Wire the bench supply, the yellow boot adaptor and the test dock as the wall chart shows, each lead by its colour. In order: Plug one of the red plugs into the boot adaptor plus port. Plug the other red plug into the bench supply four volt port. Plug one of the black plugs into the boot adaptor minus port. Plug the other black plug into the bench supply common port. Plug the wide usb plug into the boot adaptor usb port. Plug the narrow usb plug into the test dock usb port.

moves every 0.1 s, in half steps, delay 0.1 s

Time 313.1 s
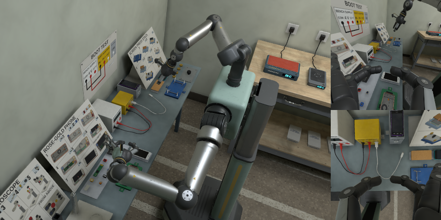C543 R521810645464593512532500595017t500482629i523603629m500516631r477602629e596727687 L481803508512521597599502487016t500518629i523398629m500484631r477398629e549786424

R504460501e500464500 L504458501e498462500
R504466501e498466500 L504464501e498464502
R502464500e498464500 L504462501e498462502
R502460502e498462500 L502460500e498460500
R502464500e498464500 L502464500e498460500
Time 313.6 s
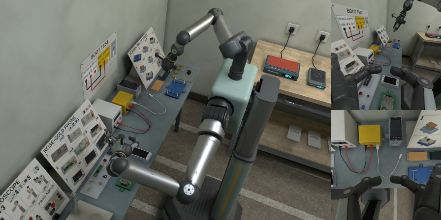C543 R520800645464593512532500595017t500482629i523603629m500516631r477602629e596717687 L481792508512521597599502487016t500518629i523398629m500484631r477398629e549776424

R504466501e498466500 L504464501e498464502
R504462501e498464500 L504460501e498462502
R504460501e498462500 L504460501e498460502
R502458500e498460500 L504458501e498458500
R502458502e498462500 L504458503e498460500
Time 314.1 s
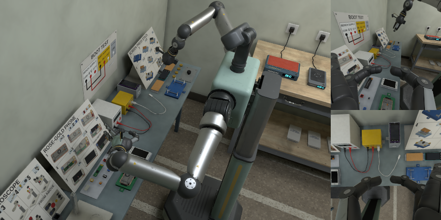C543 R521790645464593512532500595017t500482629i523603629m500516631r477602629e596706687 L481782508512521597599502487016t500518629i523398629m500484631r477398629e549766424

R502462502e498464500 L504460503e498460502
R504460501e498462500 L504458501e498460502
R504460501e498460500 L504460501e498458500
R504460501e498460500 L504460501e498458500
R502458500e498460500 L504458501e498458502
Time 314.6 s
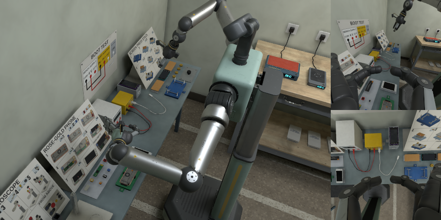C543 R521780645464593512532500595017t500482629i523603629m500516631r477602629e596696687 L481772508512521597599502487016t500518629i523398629m500484631r477398629e549755424

R502458500e498460500 L502456500e498458502
R504460503e498462500 L502458500e498458500
R504460503e500462500 L504458503e498460500
R502460500e498462500 L504460503e498462502
R502462500e498462500 L504460501e498460502
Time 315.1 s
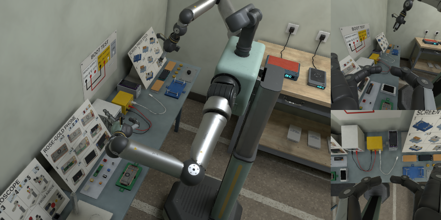C543 R521768645464593512532500595017t500482629i523603629m500516631r477602629e596685687 L481760508512521597599502487016t500518629i523398629m500484631r477398629e549744424

R504462501e498462500 L504460501e498458500
R504462501e498464500 L504462501e498460500
R504466501e496466501 L504466501e498462502
R502476500e496470501 L504474501e498464502
R502484500e496480499 L504482503e498476502
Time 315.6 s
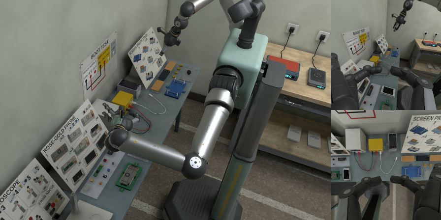C543 R521758645464593512532500595017t500482629i523603629m500516631r477602629e596674687 L481751508512521597599502487016t500518629i523398629m500484631r477398629e549733424

Le498492502
hold
hold
hold
B501495500
B501485500
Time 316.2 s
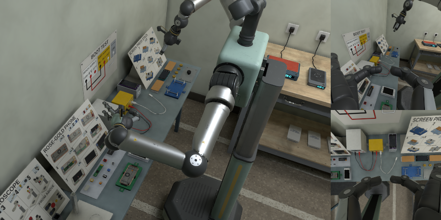C543 R520757645464593512532500595017t500482629i523603629m500516631r477602629e596672687 L481750508512521597599502487016t500518629i523398629m500484631r477398629e549731424

B502473501
B503462502
B504452502
B505444501
B506439501
